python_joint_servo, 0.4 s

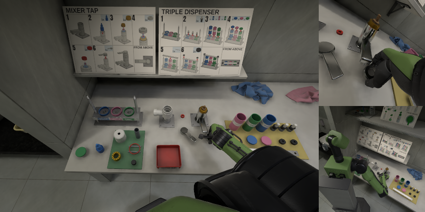R joints -24 38 97 -52 68, 332 -440 18, 0 0 -100, 69 -72 0, 42, tips 15 17 124, 24 75 126, 6 73 125, -10 43 56. Torso joints 880. Base. Head -25 53. Camera 117 -32 787, 55 -25 -80, -42 -91 0
arm.servo_j([-0.422, 0.660, 1.695, -0.912, 1.192])
arm.gripper.move(0.042)
arm.move_thumb(0.015, 0.017, 0.124)
arm.move_index(0.024, 0.075, 0.126)
arm.move_middle(0.006, 0.073, 0.125)
arm.move_ring(-0.010, 0.043, 0.056)
torso.move(0.880)
base.move(0.000, 0.000, 0.000)
head.move(-0.436, 0.924)

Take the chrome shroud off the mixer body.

arm.servo_j([-0.420, 0.656, 1.685, -0.899, 1.185])
arm.gripper.move(0.049)
arm.move_thumb(0.015, 0.013, 0.124)
arm.move_index(0.024, 0.078, 0.125)
arm.move_middle(0.006, 0.077, 0.125)
arm.move_ring(-0.010, 0.042, 0.056)
base.move(0.000, 0.000, -0.001)
